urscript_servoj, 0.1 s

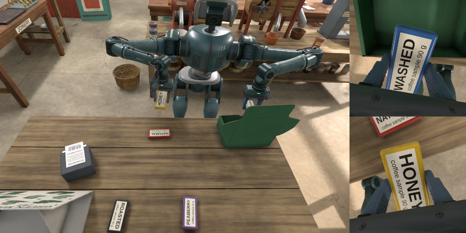R joints 108 63 -96 128 98 -91 65, 363 -233 145, 9 -1 -100, 0 -100 1, 58. L joints 120 63 -110 129 -79 85 -116, 358 234 146, 8 -1 -100, 0 -100 1, 58. Torso joints 313. Base. Camera 1107 -133 828, -68 -2 -73, -8 100 5
servoj([1.8869, 1.0957, -1.6839, 2.2410, 1.7064, -1.5832, 1.1427]) # right
rq_move(121) # right
servoj([2.0927, 1.0938, -1.9127, 2.2513, -1.3779, 1.4848, -2.0241]) # left
rq_move(121) # left
set_torso([0.313])
set_base([0.000, 0.000, 0.0000])

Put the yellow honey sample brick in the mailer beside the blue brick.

servoj([1.8870, 1.0990, -1.6835, 2.2419, 1.7065, -1.5827, 1.1405]) # right
rq_move(128) # right
servoj([2.0935, 1.0908, -1.9119, 2.2512, -1.3765, 1.4860, -2.0216]) # left
rq_move(128) # left
set_base([-0.006, 0.034, 0.0378])
